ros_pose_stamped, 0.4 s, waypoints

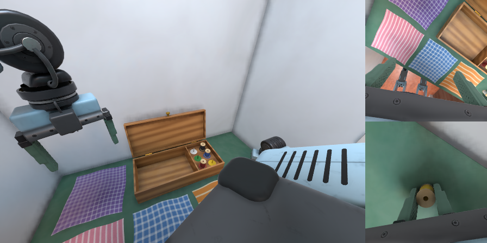R 175 -674 25, 9 -22 -97, -92 -39 1, 29. L 431 -29 406, 0 0 -100, 0 -100 0, 110. Base. Head -42 33. Camera 132 -60 616, 62 -56 -55, -67 -74 0
right_pose: {position: {x: 0.1746, y: -0.6740, z: 0.0250}, orientation: {x: 0.829, y: -0.546, z: 0.098, w: 0.070}}
right_gripper: {position: 0.0294}
left_pose: {position: {x: 0.4312, y: -0.0290, z: 0.4055}, orientation: {x: 1.000, y: 0.000, z: 0.000, w: 0.000}}
left_gripper: {position: 0.1100}
base: {forward: 0.0000, left: 0.0000, turn_left: 0.000}
head: {pan: -0.734, tilt: 0.577}

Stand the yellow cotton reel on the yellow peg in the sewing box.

right_pose: {position: {x: 0.1805, y: -0.6697, z: 0.0723}, orientation: {x: 0.840, y: -0.529, z: 0.100, w: 0.068}}
right_gripper: {position: 0.0247}
